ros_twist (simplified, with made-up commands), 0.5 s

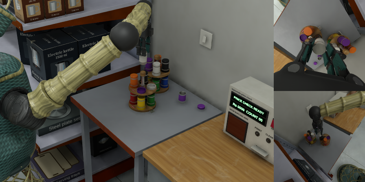R 792 -195 302, 0 0 -100, 94 35 0, 38. Base. Camera -626 -1546 1223, 61 60 -51, 70 -71 1

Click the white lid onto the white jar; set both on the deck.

twist: {linear: {x: -0.024, y: -0.138, z: -0.064}, angular: {x: 0.00, y: 0.00, z: 0.00}}
gripper: {position: 0.029}
cmd_vel: {linear: {x: 0.000, y: 0.000}, angular: {z: 0.000}}
